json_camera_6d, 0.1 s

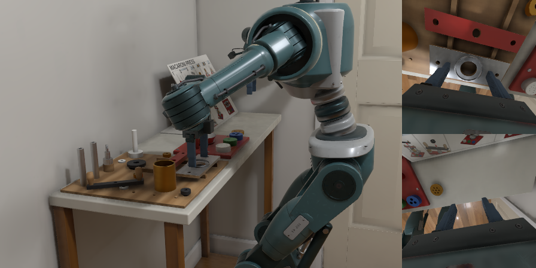R 197 -173 1790, 3 96 26, 31 -26 91, 59. L -8 69 1319, 3 97 26, 35 -25 90, 84. Base. Camera 455, -3 -97 -26
{"right": {"position": [0.197, -0.173, 1.790], "rotation": [-0.950, -0.055, 0.308, 0.311, -0.260, 0.914], "gripper": 0.059}, "left": {"position": [-0.008, 0.069, 1.319], "rotation": [-0.936, -0.065, 0.346, 0.351, -0.252, 0.902], "gripper": 0.084}, "base": [0.000, 0.000, 0.000]}

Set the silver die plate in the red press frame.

{"right": {"position": [0.197, -0.173, 1.790], "rotation": [-0.950, -0.055, 0.308, 0.311, -0.260, 0.914], "gripper": 0.059}, "left": {"position": [-0.007, 0.073, 1.320], "rotation": [-0.937, -0.065, 0.343, 0.348, -0.253, 0.903], "gripper": 0.084}, "base": [0.000, 0.000, 0.000]}
